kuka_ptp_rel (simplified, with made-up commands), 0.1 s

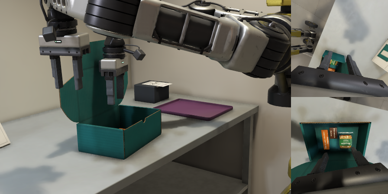R joints 101 -6 -104 53 108 -84 41, 512 62 145, 1 2 -100, -28 96 1, 71. L joints 116 52 -106 86 108 -93 -47, 486 289 231, 2 -7 -100, 99 17 1, 44. Torso joints 348. Base. Camera -148 971 406, 51 -83 -23, -86 -52 -3

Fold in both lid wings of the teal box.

R: PTP_REL {A1 0.59, A2 2.55, A3 0.70, A4 3.05, A5 -0.38, A6 -0.25, A7 -3.75}
R: GRIP(68.3)
